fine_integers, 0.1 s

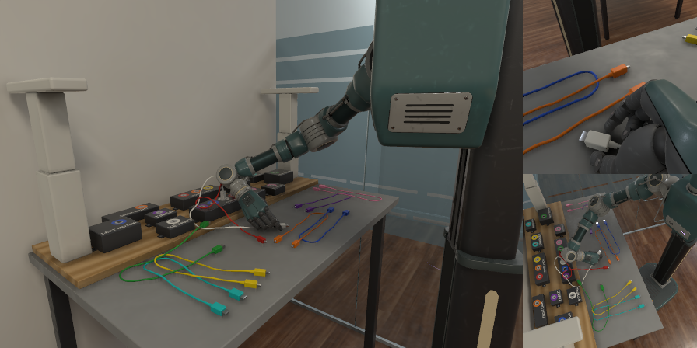R 364 -278 13, -57 -32 -76, -48 88 0, 14, tips 16 26 125, 16 68 125, 6 44 74, -10 40 66, -21 39 60. Base. Camera 114 625 402, 31 -92 -23, -95 -31 -1
36370,-27814,1348,6048,-23680,2279,1421,1645,2645,12461,1558,6772,12527,643,4361,7393,-972,3981,6596,-2110,3898,5970,0,0,0

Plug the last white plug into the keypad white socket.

36268,-27862,1135,6050,-23706,2278,748,1534,3135,12457,1551,6376,12522,633,4315,7336,-975,3989,6596,-2088,3890,5973,12,-18,-6
